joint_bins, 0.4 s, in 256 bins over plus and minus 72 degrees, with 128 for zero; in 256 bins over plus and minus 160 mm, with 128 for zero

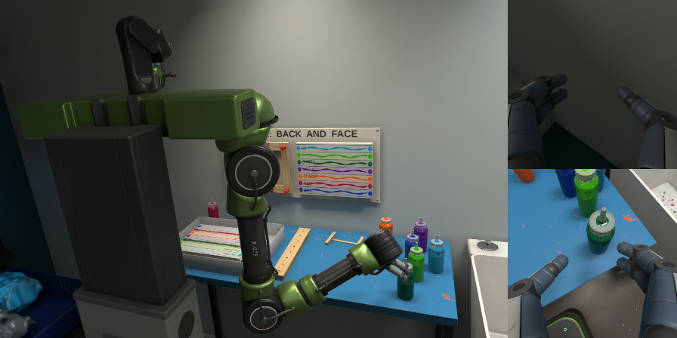R joints 60 -7 124 54 -102 57, 398 -500 117, 59 -32 -74, -42 -91 6, 64, tips 0 -41 146, 12 40 146, -12 40 147. L joints 20 62 100 0 -80 0, 757 465 774, 80 29 53, 50 18 -85, 65, tips 0 41 145, 12 -41 146, -12 -41 146. Torso joints 644. Base. Camera -678 -573 805, 87 39 -30, 38 -92 -10

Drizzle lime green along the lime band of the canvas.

77 142 121 54 146 193 130 128 128 128 128 128 128 128 128 128 128 128 128 128 128 128 134 128 128 128 128 128 128 128 128 128 128 128 128 128
